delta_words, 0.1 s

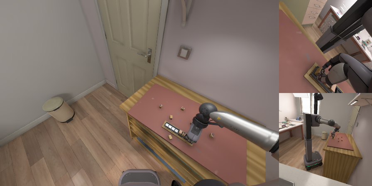R 288 574 177, 14 98 11, -60 17 -78, 10, tips 12 23 105, 13 53 106, 6 37 60, -8 34 54. Base. Head 0 48. Camera 1488, 0 74 67, 100 0 0

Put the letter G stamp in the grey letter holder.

R right 1 down 3 near 1 tipaway 2 tipleft 1 close 3t500502500i500499500m500500500r500500500 B500500500
